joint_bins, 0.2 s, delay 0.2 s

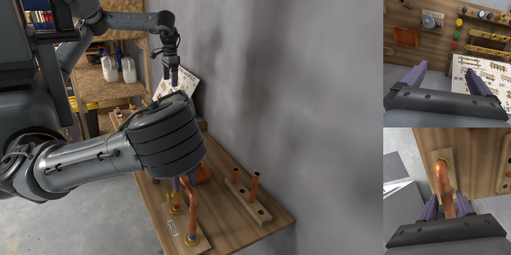R joints 127 42 -122 125 -70 19 -101, 400 -208 206, 0 0 -100, 100 0 0, 44. L joints 138 26 -139 75 -81 46 124, 561 312 364, 0 0 -100, 0 100 0, 94. Torso joints 738. Base. Camera 166 -733 767, 38 77 -51, 90 -43 2

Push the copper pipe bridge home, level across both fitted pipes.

142 127 130 126 123 143 126 120 128 128 128 128 128 128 128 255 128 128 128 128
